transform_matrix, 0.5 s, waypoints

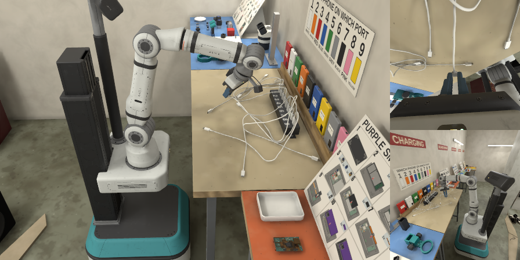R 427 4 93, -33 39 -86, -70 -71 -6, 11. Base. Camera 280 -1175 772, 1 81 -59, 100 -2 -1
matrix: 0.635 -0.699 -0.329 0.427 -0.580 -0.713 0.393 0.004 -0.510 -0.059 -0.858 0.093; gripper: 0.011
base: 0.000 0.000 0.000

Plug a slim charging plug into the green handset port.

matrix: 0.887 -0.457 0.062 0.483 -0.461 -0.874 0.154 0.081 -0.016 -0.165 -0.986 0.184; gripper: 0.000
